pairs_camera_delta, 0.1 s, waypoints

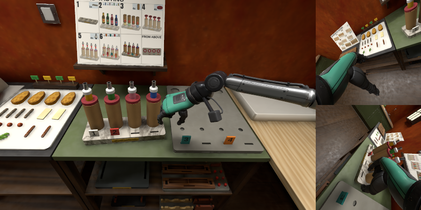R 45 62 564, -6 62 79, -100 -3 -5, 32, tips 15 14 124, 15 79 126, 6 44 74, -10 40 66, -21 39 59. L -496 133 280, -3 78 62, 37 59 -72, 96, tips 15 12 123, 21 -106 124, 4 -106 125, -13 -107 122, -28 -104 102. Base. Head -22 33. Camera 537, 4 -78 -62

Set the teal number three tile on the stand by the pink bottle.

R: position x=+48 y=+18 z=+17 rotation rx=+1.1 ry=-0.1 rz=-0.2 grip=+1 thumb thumb_x=+0 thumb_y=+0 thumb_z=+0 index index_x=+0 index_y=+0 index_z=+0 middle middle_x=+0 middle_y=+0 middle_z=-1 ring ring_x=+0 ring_y=+0 ring_z=+0 little little_x=+0 little_y=+0 little_z=+0 | L: position x=+0 y=+0 z=+1 rotation rx=-0.1 ry=-0.1 rz=+0.0 | base forward=-1 left=+0 turn_left=+0.0 | head pan=+0.2 tilt=-0.1
